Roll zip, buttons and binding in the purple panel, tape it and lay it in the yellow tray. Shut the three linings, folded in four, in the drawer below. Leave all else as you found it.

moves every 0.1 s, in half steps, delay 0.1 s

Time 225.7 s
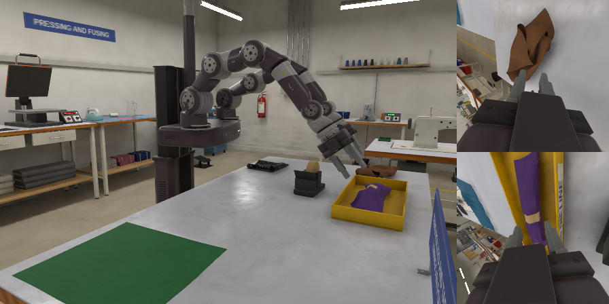C511 R600561486553579468433562541045e524469531 L634566571550581469431559542030e561472616

R516500491507498510500e516518489
R518498491507500510497e516526489
R525510485509500516500e525548485
R532524480513500523500e535576477
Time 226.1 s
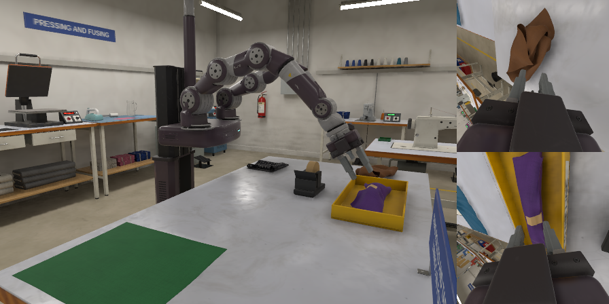C511 R605563484546585473427553544042e529472529 L634566571550581469431559542030e561472616

R532534480515500523500e537596477
R525536485512500520500e534606482
R512534492508500512500e520588488
R502526499504500505497e513558494
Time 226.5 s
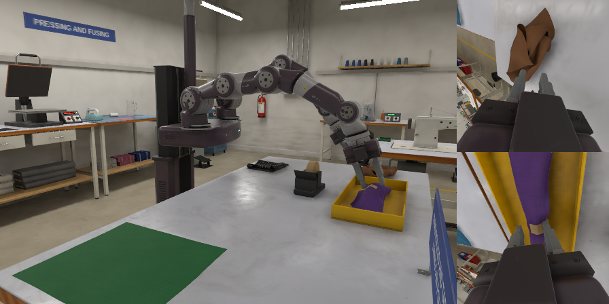C511 R611571480531593482420536548042e536491524 L635567571550581469431559542030e561472616

R495512504501500502500e502522499
R491500507500500500487e499498502
R490492509e497484503
R486492510500500500490e499482502
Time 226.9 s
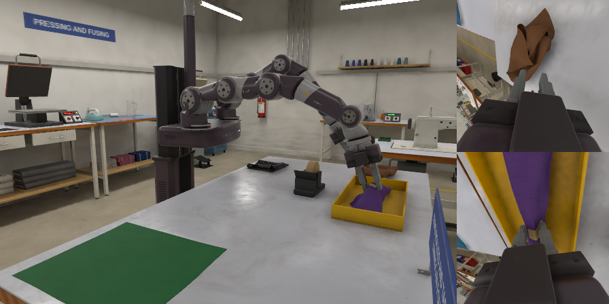C511 R611573480530594483419534548028e537496523 L634566571550581469431559542030e561472616

R490492507498500501490e498488501
R491496507501500502497e499496502
R495496504500500500500
hold
